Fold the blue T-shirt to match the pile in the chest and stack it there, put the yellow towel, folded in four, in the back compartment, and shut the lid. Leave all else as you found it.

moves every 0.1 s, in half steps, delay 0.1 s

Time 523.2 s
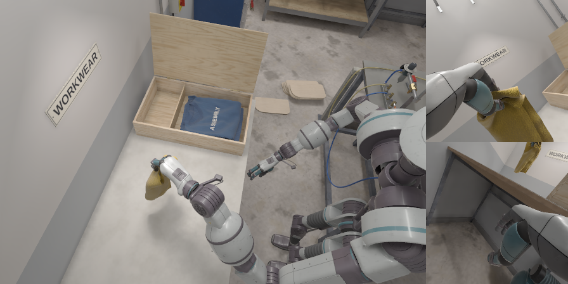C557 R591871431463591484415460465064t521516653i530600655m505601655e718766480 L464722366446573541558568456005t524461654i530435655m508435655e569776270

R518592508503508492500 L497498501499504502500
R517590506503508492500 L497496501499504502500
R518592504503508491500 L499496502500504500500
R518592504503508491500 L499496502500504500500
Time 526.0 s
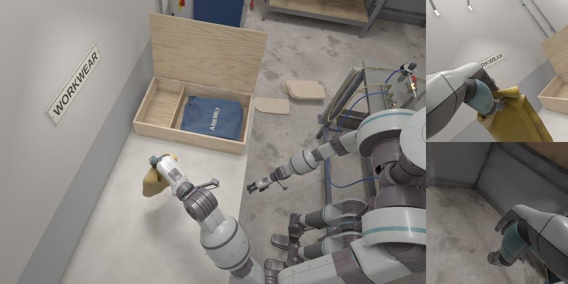C557 R604940436480598496404480482064t521516653i530600655m505601655e701798448 L463719368450572547552569450005t524460654i530434655m508435655e566772267

B525496474
R497502501 L492506506 B537493460
B548489449
B556487441
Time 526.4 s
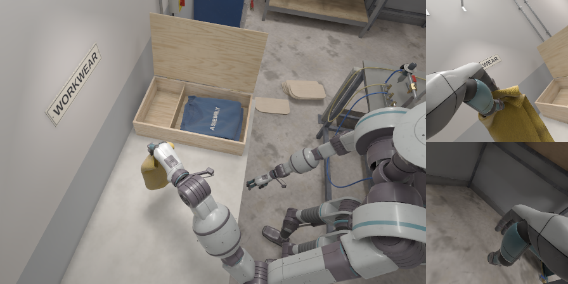C557 R602939447480598498403480491064t521516653i530600655m505601655e700798451 L456719390454572552548570446005t524460654i530434655m508435655e546772285

B561486436
B562486433
B561486434
B557487439
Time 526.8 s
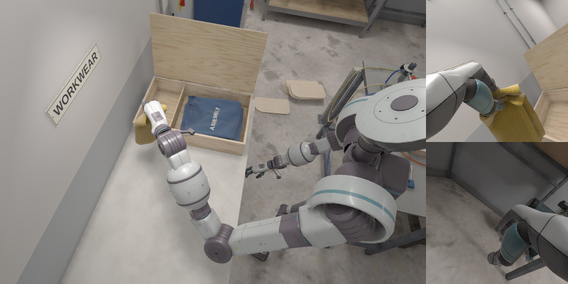C557 R601940472480598502403480510064t521516653i530600655m505601655e697797457 L446720445465572560537569438005t525460654i530434655m508435655e514772325

B551489446
B541491455
B530493467
B517496481
